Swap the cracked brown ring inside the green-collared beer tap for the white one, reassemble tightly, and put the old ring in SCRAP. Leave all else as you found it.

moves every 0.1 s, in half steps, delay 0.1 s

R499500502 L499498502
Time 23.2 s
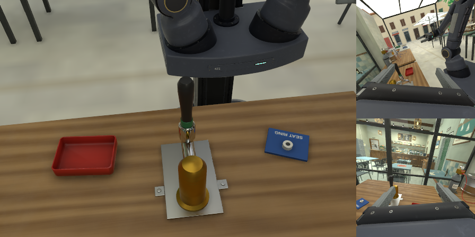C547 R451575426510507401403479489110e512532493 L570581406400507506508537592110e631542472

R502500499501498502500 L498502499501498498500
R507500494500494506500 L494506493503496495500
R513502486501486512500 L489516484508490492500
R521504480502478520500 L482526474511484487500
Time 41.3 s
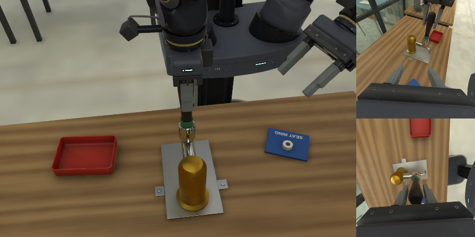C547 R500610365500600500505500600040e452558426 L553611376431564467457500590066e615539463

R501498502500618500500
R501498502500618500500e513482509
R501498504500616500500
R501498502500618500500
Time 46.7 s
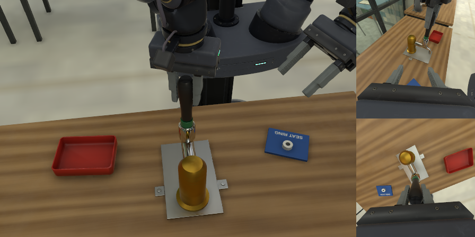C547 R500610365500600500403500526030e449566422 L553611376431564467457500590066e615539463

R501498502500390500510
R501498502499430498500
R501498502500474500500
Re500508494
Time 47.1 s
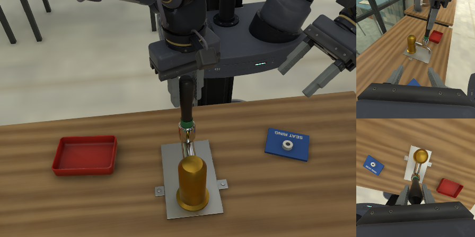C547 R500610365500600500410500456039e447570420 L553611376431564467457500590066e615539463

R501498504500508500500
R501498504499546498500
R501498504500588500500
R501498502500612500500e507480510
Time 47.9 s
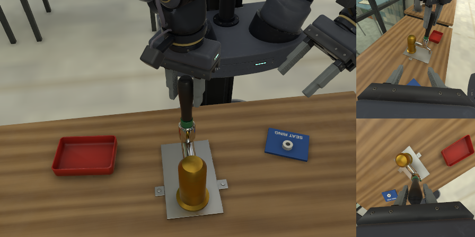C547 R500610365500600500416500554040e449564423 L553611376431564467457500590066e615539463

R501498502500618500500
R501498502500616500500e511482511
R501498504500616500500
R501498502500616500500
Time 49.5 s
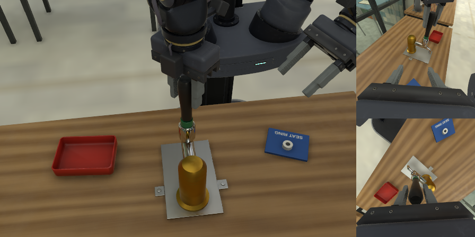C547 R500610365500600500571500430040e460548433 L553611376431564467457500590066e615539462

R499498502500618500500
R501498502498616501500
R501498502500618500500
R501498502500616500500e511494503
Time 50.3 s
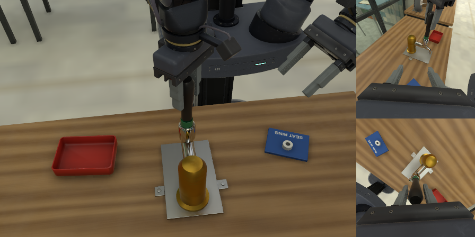C547 R500610365500600500438500421040e466544435 L553611376431564467457500590066e615539463

R501498502498500501480
hold
hold
hold
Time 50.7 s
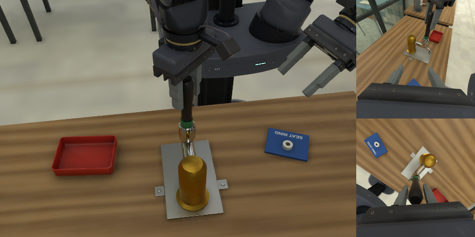C547 R500610365500600500437500422034e466544436 L553611376431564467457500590066e615539463

hold
hold
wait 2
R501500504500452500500
R501500504500406500500
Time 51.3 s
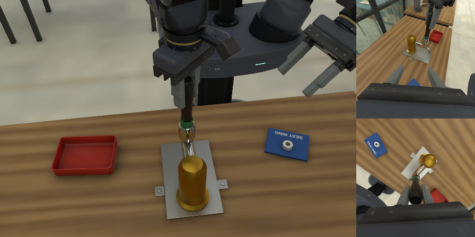C547 R500610365500600500439500421030e466544436 L553611376431564467457500590066e615539463

R501498502500384500500e482514488
R501498502500384500500
R499500502500384500500
R501500502500382500500
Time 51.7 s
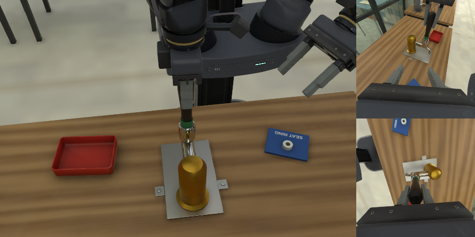C547 R500610365500600500505500400030e463546434 L553611376431564467457500590066e615539463

R501500502500384500500
R501500502500384500500e482516488
R501500502500384500500
R499500502500384500500
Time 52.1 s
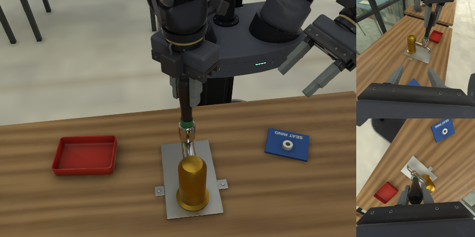C547 R500610365500600500584500446030e460548433 L553611376431564467457500590066e615539463

R501498502498382501500e484518488
R501498502498384501500
R501498502500384500500
R501498502498384501500
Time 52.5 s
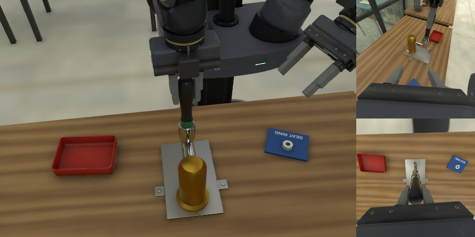C547 R500610365500600500597500526030e457552430 L553611376431564467457500590066e615539463

R501498502498384501500e484520486
R501498502500384500500
R501498502500382500500
R501500502498384501500e486522487
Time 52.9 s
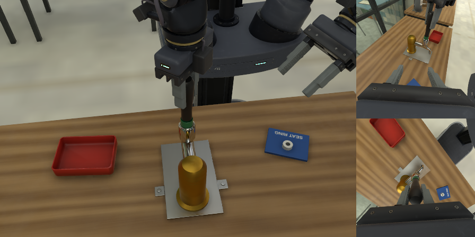C547 R500609365500600500546500589030e454556428 L553611376431564467457500590066e615539463

R501500502498382501500
R501498502500382500500
R501498502500384500500e488524487
R501498502499384498500
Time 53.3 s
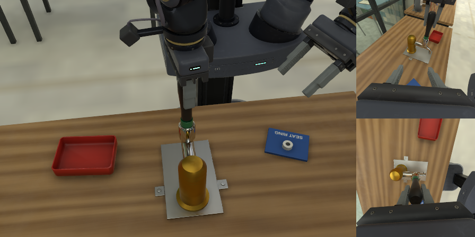C547 R500609365500600500464500593030e452560426 L553611376431564467457500590066e615539463

R501498502500384500500
R501498502500382500500e489528484
R501498502499382498500
R501498502500384500500
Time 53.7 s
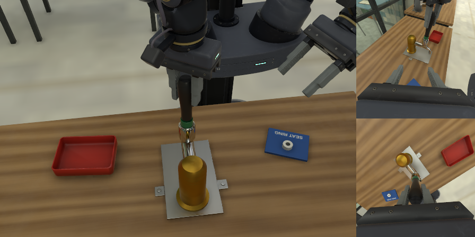C547 R500609365500600500406500535030e449564423 L553611376431564467457500590066e615539463

R501498504500386500500e494526485
R501498504499390498510
R501498502500430500500
hold
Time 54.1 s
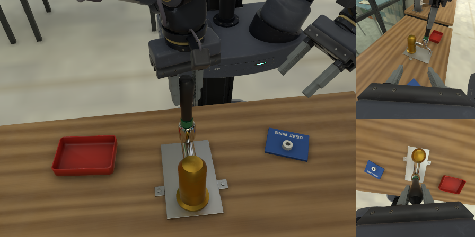C547 R500609365500600500406500467030e448569420 L553611376431564467457500590066e615539463

hold
hold
R501500504
R501500504500508500500
R501498502500546500500
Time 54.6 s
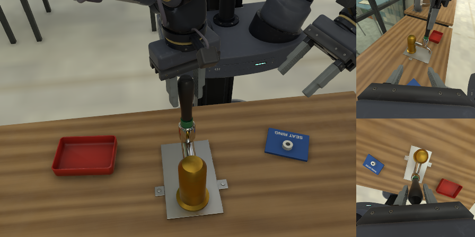C547 R500609365500600500410500455040e447570420 L553611376431564467457500590066e615539463

R501498502500588500500e504486507
R501498502500610500500
R501498502500618500500
R501498502500616500500e508480512
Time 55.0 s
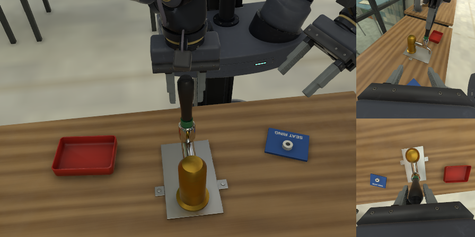C547 R500610365500600500400500506040e448567421 L553611376431564467457500590066e615539463

R501498502500614500500
R501498502500616500500
R501498502498618501500e510478512
R499498504500618500500
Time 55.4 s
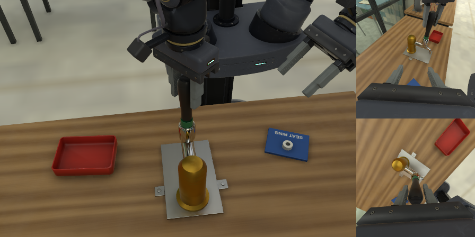C547 R500609365500600500429500570040e450562424 L553611376431564467457500590066e615539463

R501498504500616500500
R501498502500618500500e513482511
R501498502500618500500
R501498502500616500500
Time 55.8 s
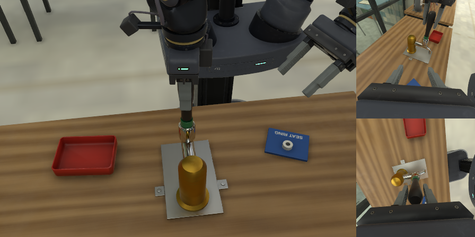C547 R500609365500600500516500599040e453557427 L553611376431564467457500590066e615539463

R501498502500614500500
R501498502500616500500e513486509
R501498502500614500500
R501498502500616500500
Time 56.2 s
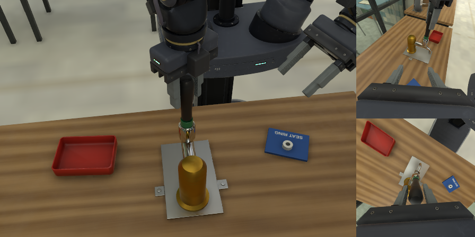C547 R500609365500600500584500555040e456553429 L553611376431564467457500590066e615539463

R501498504500618500500e513486509
R501498502500620500500
R501498502498616501500
R501498502498616501500
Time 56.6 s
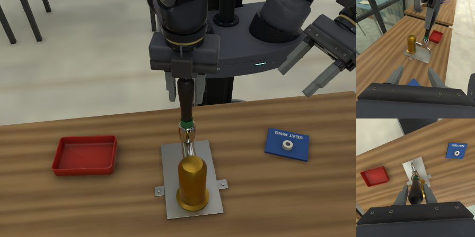C547 R500609365500600500599500485040e459550431 L553611376431564467457500590066e615539463

R501500504500614500500e512490505
R501500502499618498500
R499498502500616500500
R501498502500618500500
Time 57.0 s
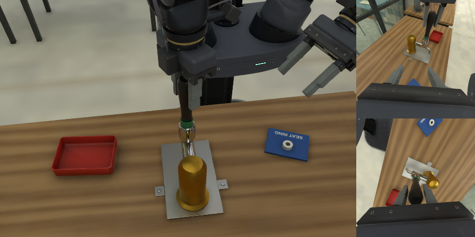C547 R500610365500600500546500411040e462547433 L553611376431564467457500590066e615539463

R501498502500616500500e513492503
R501498502500616500500
R501498502500608500500
R501498502498570501500
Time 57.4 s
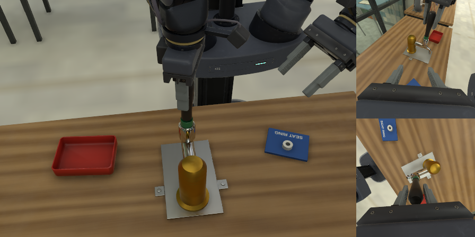C547 R500609365500600500475500403040e465545435 L553611376431564467457500590066e615539462

R501498502498528501500
hold
R499500502500500500480
hold
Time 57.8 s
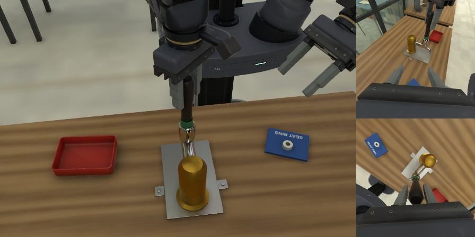C547 R500609365500600500437500422040e466544436 L553611376431564467457500590066e615539462

hold
hold
hold
hold
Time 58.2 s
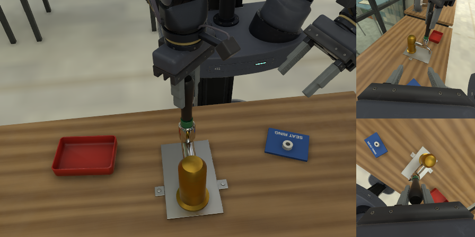C547 R500610365500600500438500422030e466544436 L553611376431564467457500590066e615539462

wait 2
R501496502500456500500
R501496502500412500500e487512491
R501494502500392500500
R501492502500392500500
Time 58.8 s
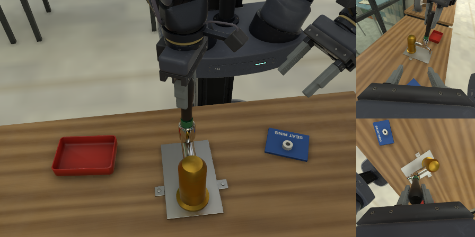C547 R500609365500600500472500404030e465545435 L553611376431564467457500590066e615539463

R501492504500390500500
R501490504500390500500e485512490
R501490504500390500500e484516488
R501490504500388500500e486514487
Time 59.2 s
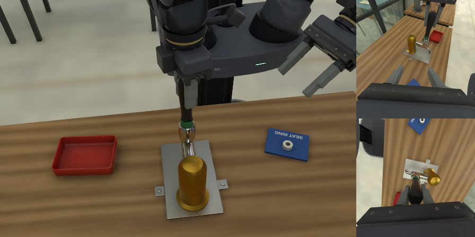C547 R500609365500600500548500412030e462547434 L553611376431564467457500590066e615539463

R501490504500390500500e489514489
R501490504500392500500e489514489
R501490504500392500500e489514489
R501490504500390500500e488514487
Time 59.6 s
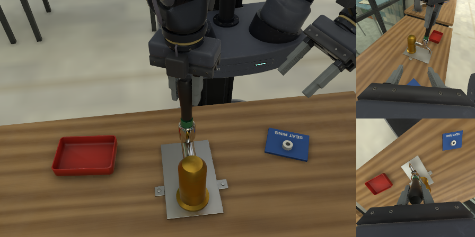C547 R500609365500600500596500472030e459550432 L553611376431564467457500590066e615539463

R501490504500390500500e488516487
R501490504500390500500e488518487
R501490504500392500500e488518487
R499490504500390500500e488518487
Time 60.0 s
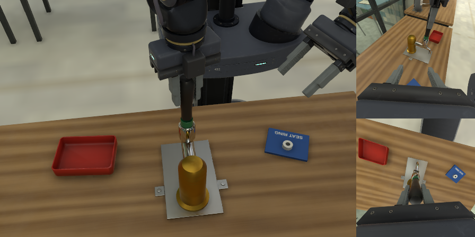C547 R500609365500600500587500549030e456553430 L553611376431564467457500590066e615539463

R499490504500390500500e490518488
R499490504500390500500e490518488
R499490504500390500500e490518486
R499490502500390500500e490520486
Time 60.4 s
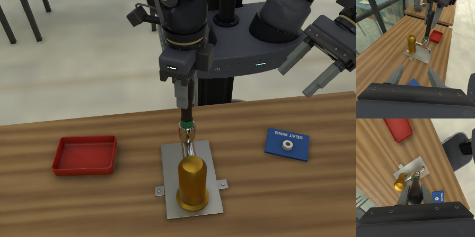C547 R500609365500600500527500596030e453556428 L553611376431564467457500590066e615539463

R499490502500390500500e492520486
R499490502500398500500e492520486
R501494504500436500500e495514489
R502502501500474500500
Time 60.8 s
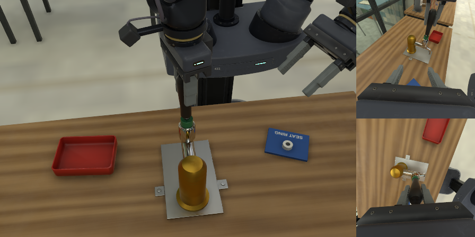C547 R500608365500600500456500590030e451560425 L553611376431564467457500590066e615539463

hold
hold
R499484502500500500500 L488498501
R499468502 L472500497501498498500
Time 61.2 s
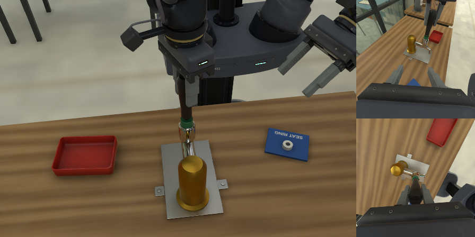C547 R500608365500600500452500588030e451561425 L553611376431564467457500590066e615539462

R491462498500506500500 L447500490
R477470492500516500500 L427502485501498498500
R455492481500524500500 L410502481501498496500
R439514475500530500500 L401502480503498495477
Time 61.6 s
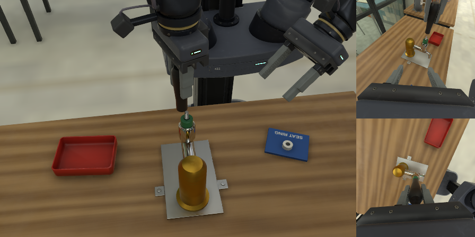C547 R497602363500600500458500591030e452559425 L541612373432566467456500590066e610539458

R430534472500534500500 L399502478503496495500
R429542470498536501500e477522498 L403504479501496496500
R429548470498538501500 L403502481501496496500
R431552469498538501500 L401500480501496496500
